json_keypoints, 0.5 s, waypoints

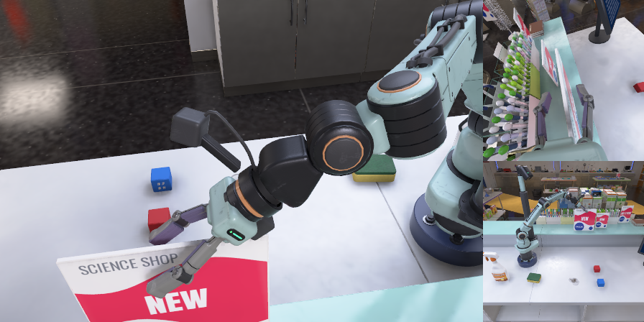R 190 557 381, 56 56 -62, 71 -71 0, 46. Camera -35 697 721, 49 -57 -66, -79 -61 -5
{"arm": {"points": [123.2, 490.3, 455.5, 166.7, 580.4, 381.5, 213.4, 533.6, 381.5]}}

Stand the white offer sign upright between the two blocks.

{"arm": {"points": [124.7, 491.5, 452.4, 184.5, 565.3, 378.4, 198.7, 551.1, 378.4]}}
